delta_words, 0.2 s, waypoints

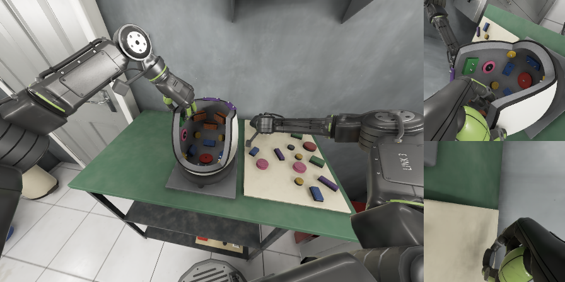R 267 467 591, 62 70 36, -50 0 87, 14, tips 15 26 124, 15 66 124, 6 45 62, -10 43 56, -22 42 51. L -104 262 416, -12 91 40, -94 -23 24, 26, tips 13 -21 123, 24 -62 125, 2 -62 126, -10 -43 56, -22 -41 51. Base. Camera 512, 0 68 73, 100 0 0

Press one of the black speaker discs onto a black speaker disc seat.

R left 24 up 59 near 13 tipaway 3 ccw 4 close 14t504535487i506466485m500499501r500500500l501499500 L right 1 down 3 near 1 cw 1 close 14t510444468i496525488m503523487r500501500l501501501 B500500499
